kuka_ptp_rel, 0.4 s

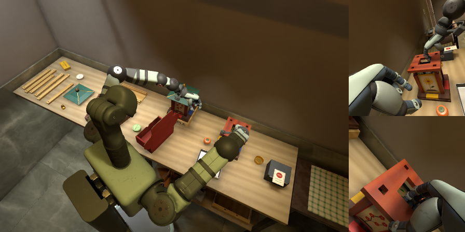R joints 117 5 8 71 -7 -11 -20, 671 -145 193, 1 4 -100, 94 35 2, 36, tips 12 12 105, 17 61 106, 4 61 105, -10 62 102. L joints 115 41 53 91 12 -18 -46, 587 92 288, -10 -49 -87, -85 49 -18, 11, tips 12 -23 104, 13 -56 105, 6 -36 62, -8 -34 55. Torso joints 826. Base. Camera -51 -353 1204, 44 43 -79, 72 -69 3

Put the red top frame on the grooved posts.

R: PTP_REL {A1 -0.57, A2 -0.93, A3 -0.09, A4 -0.53, A5 0.42, A6 0.15, A7 -0.17}
R: GRIP(21.6)
L: GRIP(10.9)
